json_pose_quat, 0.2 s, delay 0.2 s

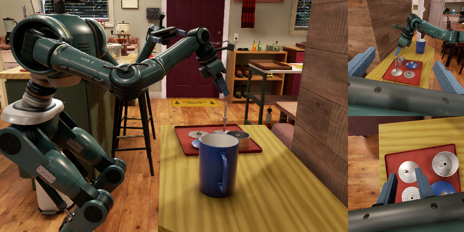R 635 -104 171, 46 14 -88, 26 -97 -1, 34. L 435 184 340, 43 -90 -7, -89 -40 -24, 110. Base. Camera 502 -1143 399, -4 95 -30, 100 4 1
{"right": {"position": [0.635, -0.104, 0.171], "rotation": [0.039, -0.960, -0.125, -0.246], "gripper": 0.034}, "left": {"position": [0.435, 0.184, 0.340], "rotation": [0.292, 0.565, -0.464, 0.616], "gripper": 0.110}, "base": [0.000, 0.000, 0.000]}

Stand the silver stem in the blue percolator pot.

{"right": {"position": [0.646, -0.094, 0.167], "rotation": [0.027, -0.966, -0.108, -0.234]}, "left": {"rotation": [0.293, 0.565, -0.464, 0.616]}}
